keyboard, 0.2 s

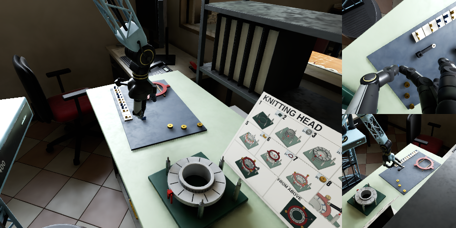R -129 519 758, -8 99 12, 20 -10 97, 0, tips 0 -11 175, 30 106 171, 0 8 178, -30 108 170. Base. Camera 632, 0 57 82, 100 0 0

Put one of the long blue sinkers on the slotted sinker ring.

> d37 r2 s44 e12 index 0 -2 1
